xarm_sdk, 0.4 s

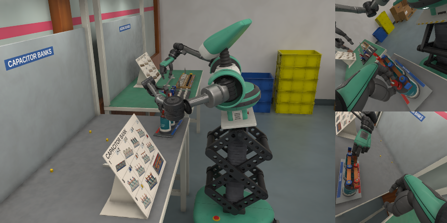R 449 -278 281, 1 1 -100, 76 64 2, 17, tips 15 25 124, 15 69 126, 6 44 74, -10 40 66, -21 39 59. L 426 25 155, 0 -1 -100, 35 94 -1, 11, tips 17 -36 124, 24 -66 126, 5 -58 125, -10 -43 56, -22 -42 51. Base. Camera 85 1673 784, 17 -92 -36, -98 -17 -3
right.set_servo_cartesian([448.8, -278.0, 281.2, 178.9, 0.0, 130.2])
right.set_gripper_position(147)
right.move_thumb(15.0, 24.7, 124.4)
right.move_index(15.3, 68.9, 125.7)
right.move_middle(6.4, 43.9, 73.8)
right.move_ring(-10.0, 40.0, 65.9)
right.move_little(-21.1, 39.4, 59.2)
left.set_servo_cartesian([426.3, 24.9, 154.9, -179.4, 0.1, 159.7])
left.set_gripper_position(99)
left.move_thumb(16.7, -36.0, 123.6)
left.move_index(24.0, -66.1, 125.5)
left.move_middle(5.5, -58.4, 124.5)
left.move_ring(-10.4, -43.0, 55.7)
left.move_little(-21.9, -41.9, 51.2)
base.move(0.0, 0.0, 0.0)

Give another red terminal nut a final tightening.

right.set_servo_cartesian([448.3, -277.8, 281.4, 178.9, 0.0, 130.2])
right.set_gripper_position(150)
right.move_thumb(15.3, 24.3, 124.4)
right.move_index(15.1, 68.4, 125.8)
right.move_middle(6.1, 44.1, 73.7)
right.move_ring(-10.0, 39.9, 65.8)
right.move_little(-21.6, 40.2, 59.1)
left.set_servo_cartesian([426.6, 25.6, 154.9, -179.3, 0.1, 150.8])
left.set_gripper_position(0)
left.move_thumb(17.5, -60.3, 113.2)
left.move_index(21.9, -50.4, 120.8)
left.move_middle(6.0, -48.1, 118.8)
left.move_ring(-10.6, -43.4, 55.4)
left.move_little(-21.4, -41.4, 51.6)
base.move(0.0, -0.1, 0.0)
